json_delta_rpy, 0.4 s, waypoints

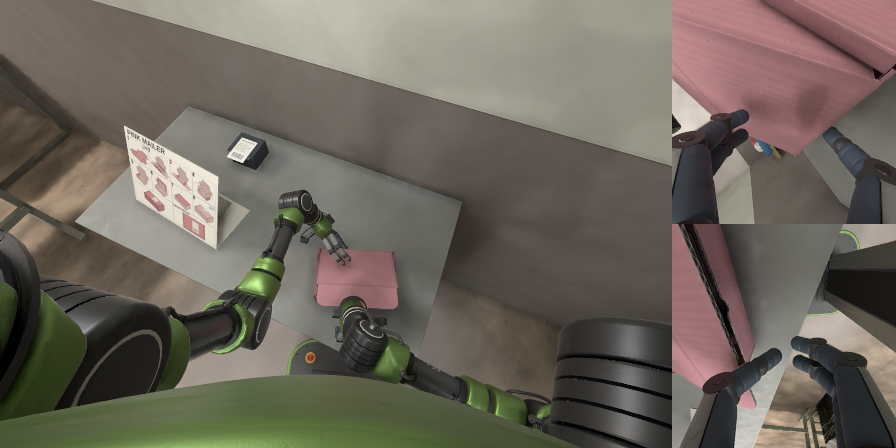R 217 0 162, 0 17 -99, -100 -4 0, 10, tips 0 -11 143, 12 16 147, -12 16 146. L 440 12 110, -52 -66 -54, 70 3 -71, 81, tips 0 52 145, 12 -46 147, -12 -47 146. Base. Camera 93 6 971, 46 4 -89, 9 -100 0

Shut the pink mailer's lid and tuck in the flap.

{"right": {"position": {"x": 25.0, "y": 0.4, "z": -64.7}, "rotation": {"roll": 0.6, "pitch": -13.5, "yaw": 0.1}, "grip": 0.17, "thumb": {"thumb_x": 0.0, "thumb_y": -11.6, "thumb_z": 3.1}, "index": {"index_x": 0.0, "index_y": 0.4, "index_z": -0.1}, "middle": {"middle_x": 0.0, "middle_y": -0.5, "middle_z": -0.5}}, "left": {"position": {"x": -2.8, "y": -0.3, "z": -1.9}, "rotation": {"roll": 0.0, "pitch": 0.6, "yaw": -0.1}, "grip": 0.55, "thumb": {"thumb_x": 0.0, "thumb_y": -7.3, "thumb_z": 0.4}, "index": {"index_x": 0.0, "index_y": -0.9, "index_z": -0.7}, "middle": {"middle_x": 0.0, "middle_y": -0.1, "middle_z": -0.1}}, "base": {"forward": -0.3, "left": -0.5, "turn_left": 0.0}}
